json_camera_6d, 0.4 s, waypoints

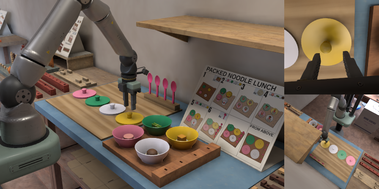R -56 50 1444, 1 93 36, 63 27 -73, 44. Base. Camera 650, -2 -93 -36
{"arm": {"position": [-0.056, 0.050, 1.444], "rotation": [0.780, -0.233, 0.580, 0.625, 0.271, -0.732], "gripper": 0.044}, "base": [0.000, 0.000, 0.000]}

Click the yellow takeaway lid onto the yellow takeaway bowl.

{"arm": {"position": [-0.059, 0.057, 1.461], "rotation": [0.780, -0.236, 0.579, 0.625, 0.273, -0.731], "gripper": 0.044}, "base": [0.000, 0.000, 0.000]}
